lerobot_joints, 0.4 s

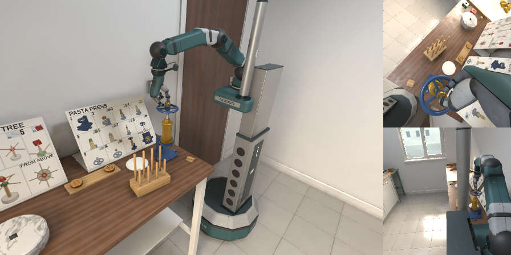R joints -83 49 56 75 -1, 122 597 1178, -7 -60 -80, 9 79 -60, 4, tips 15 33 124, 16 62 126, 7 44 67. Torso joints 792. Base. Camera -587 1224 1528, 58 -68 -45, -73 -68 8
{"j1.pos": -82.6, "j2.pos": 49.1, "j3.pos": 55.9, "j4.pos": 75.0, "j5.pos": -0.8, "grip.pos": 5, "thumb_x.pos": 14.8, "thumb_y.pos": 33.4, "thumb_z.pos": 123.6, "index_x.pos": 15.6, "index_y.pos": 61.7, "index_z.pos": 125.6, "middle_x.pos": 6.9, "middle_y.pos": 44.0, "middle_z.pos": 67.2, "t1.pos": 791.6, "forward.pos": 0.0, "left.pos": 0.0, "turn_left.pos": 0.0}

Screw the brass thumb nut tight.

{"j1.pos": -80.2, "j2.pos": 43.0, "j3.pos": 66.7, "j4.pos": 70.3, "j5.pos": 49.6, "grip.pos": 0, "thumb_x.pos": 16.8, "thumb_y.pos": 37.4, "thumb_z.pos": 122.6, "index_x.pos": 16.8, "index_y.pos": 53.8, "index_z.pos": 124.0, "middle_x.pos": 6.8, "middle_y.pos": 44.1, "middle_z.pos": 67.4, "t1.pos": 791.5, "forward.pos": 0.0, "left.pos": 0.0, "turn_left.pos": 0.0}
